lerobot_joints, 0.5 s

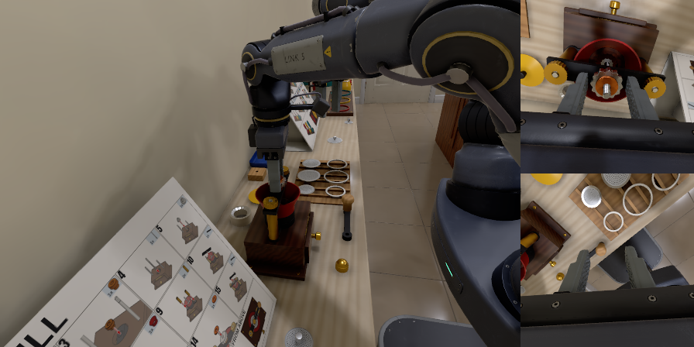R joints -29 14 -15 92 -16 79 56, 427 -176 1053, 0 0 -100, -60 -80 0, 42. L joints -11 43 25 74 -35 80 -133, 516 40 981, 0 0 -100, -9 100 0, 45. Torso joints 461. Base. Camera 394 531 1285, 26 -83 -50, -96 -25 -9
{"right_j1.pos": -29.3, "right_j2.pos": 14.5, "right_j3.pos": -14.5, "right_j4.pos": 92.2, "right_j5.pos": -15.9, "right_j6.pos": 79.3, "right_j7.pos": 55.6, "right_grip.pos": 38, "left_j1.pos": -10.9, "left_j2.pos": 42.8, "left_j3.pos": 25.4, "left_j4.pos": 74.1, "left_j5.pos": -34.7, "left_j6.pos": 80.1, "left_j7.pos": -132.6, "left_grip.pos": 41, "t1.pos": 460.7, "forward.pos": 0.0, "left.pos": 0.0, "turn_left.pos": 0.0}

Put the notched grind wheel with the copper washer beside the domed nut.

{"right_j1.pos": -29.3, "right_j2.pos": 14.6, "right_j3.pos": -14.5, "right_j4.pos": 92.1, "right_j5.pos": -15.9, "right_j6.pos": 79.3, "right_j7.pos": 55.6, "right_grip.pos": 38, "left_j1.pos": -11.0, "left_j2.pos": 43.0, "left_j3.pos": 24.9, "left_j4.pos": 74.4, "left_j5.pos": -34.5, "left_j6.pos": 79.5, "left_j7.pos": -130.7, "left_grip.pos": 25, "t1.pos": 460.7, "forward.pos": 0.2, "left.pos": 0.1, "turn_left.pos": 0.0}
